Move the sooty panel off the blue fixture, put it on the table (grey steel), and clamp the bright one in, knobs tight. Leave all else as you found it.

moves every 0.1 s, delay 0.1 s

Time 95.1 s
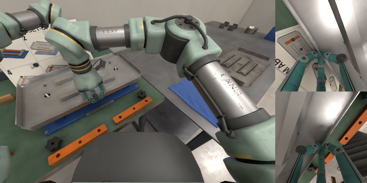C549 R457587317500600500559500419000t500491646i505504646m495504646e528527317 L412586378499600501560501420000t500509646i505496646m495496645e401526307 E500548

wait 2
R502498497 L501497497
R502501497 L502500497
R502505497 L502504497
R502508498 L502507498
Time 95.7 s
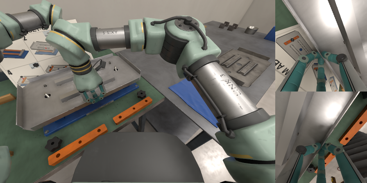C549 R457587317500600500559500419000t500491646i505504646m495504646e528528317 L412587378499600501559501420000t500509646i505496646m495496645e400527307 E500548

R501508498 L501507498
R501506498 L501506498
hold
hold
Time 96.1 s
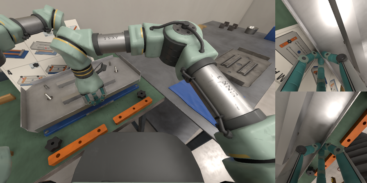C549 R457591317499600500559501419000t500491646i505504646m495504646e527530317 L412591378499600500559501420000t500509646i504496646m494496645e400529307 E500548

hold
R502502498t500520488i476485480m523486481 L501500497t500481488i476515480m523514481
Rt500507497i491494495m509495495 Lt500493497i491505495m508505495
Rt500499500i501500500m499500500 Lt500501500i501500500m499500500
Rt500498500i502501500m498501500 Lt500502500i502499500m498499500
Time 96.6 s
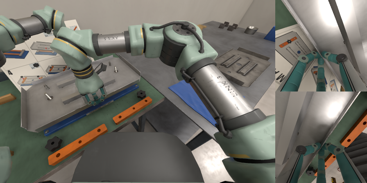C549 R456591318499600501559501419000t500490647i505504647m494504646e527531318 L411591379499600501559502420000t500510646i505495646m494495646e399529308 E500548

Rt500498499i503502499m497502499 L501501498t500503499i502499499m497499499
Rt500497499i503502499m497502499 Lt500504499i503499499m497499499
Rt500491500i509504500m492504500 Lt500508500i510496500m492497500
Rt500489501 Lt500506501i512495500m490496501
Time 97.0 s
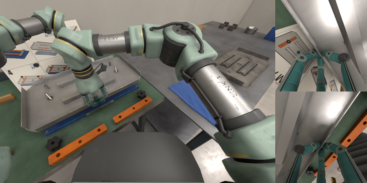C549 R456591318499600501559501419006t500488645i508506646m491506645e527531318 L411591379499600501559501420007t500514645i508494646m491494645e400529308 E500548

Rt500489501m494503501 Li509497501m493497502
R501500499t500491502 Lt500503501i503499500
R501499499t500493501 L501497499i500500501m500500501
R501491499 L501490498t500503501
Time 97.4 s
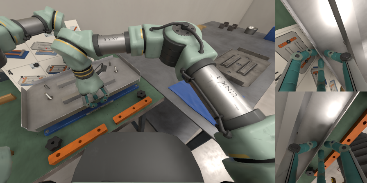C549 R456592318499600501559501419022t500479645i516509646m485509646e527531318 L411591379499600501559501420022t500518646i517490646m483490647e399529308 E500548

R501480499t500496501m499500500 L501479498
R501464499t500502501 L502463498t500500501
R504453498500501500500t500498500i507504500m493504500 L504452496t500503500i504498500m496498500
R514454497500503500500t500490500i514508500m486508500 L511454486500503500500t500512500i511494500m489493500
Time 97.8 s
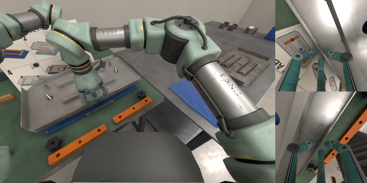C549 R456587317500600500559500419026t500474647i516509646m484509646e527528317 L411587378499600501559501420023t500521647i517490647m484491647e400527308 E500548

R527463495500506500500t500486500i517510500m483510500 L521463475500506500500t500518500i516491500m483490500
R543478492500510500500 L533478460500510500500t500515500
R556489490500513500500m493504500 L543490449500513500500
R564497489500515500500 L549497441500516500500
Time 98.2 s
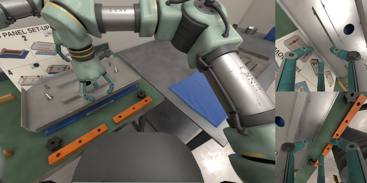C549 R465575316499600501553501416059t500462647i532519647m468519646e533519317 L418575371499600501554501416057t500537647i531482647m468482647e399519304 E500548

R568501489500516500500 L551500437499517500500
R569502489499516500500 L552501436499517499500
R569503488499516500500 L552502435499516499500
R569503488499516499500 L552503436499516499500
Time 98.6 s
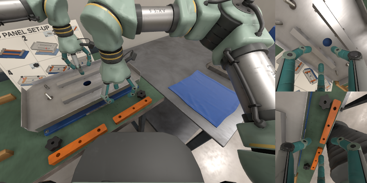C549 R485575314499600501538501408062t500461647i534520646m466520646e553520320 L433575353499600501538502408061t500539647i533481647m466480647e391516297 E500548

R568503488500516499500 L552503436499517500500
R568503488500516499500 L552502436499517500500
R568503488500516500500 L552502436499517500500
R569503488499516500500 L552502436499517499500
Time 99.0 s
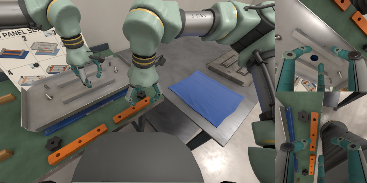C549 R506576310499600501522501402062t500461647i534520646m466520646e573522318 L449576333499600501521501402061t500539647i533481647m466480647e390515295 E500548

R567503489499516500500 L550503438499516499500
R558502490499514500500 L543502446499514499500
R546501492500511499500 L535502456499511500500
R529500494500507499500 L522501472499507500500
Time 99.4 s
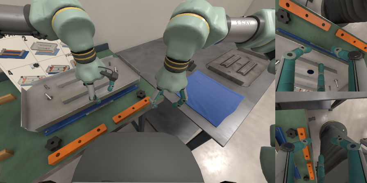C549 R526577308499600500505500400062t500461647i534520646m466520646e594525312 L464577315499600501504501400061t500539647i533481647m466480647e395513299 E500548

hold
R505500498
L500499497
R500499499
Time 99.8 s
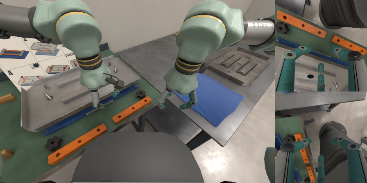C549 R531578307499600500501500400062t500461647i534520646m466520646e601526309 L468577311499600500500500400061t500539647i533481647m466480647e399513302 E500548

hold
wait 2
R500499500 L500499500
R499499501
hold
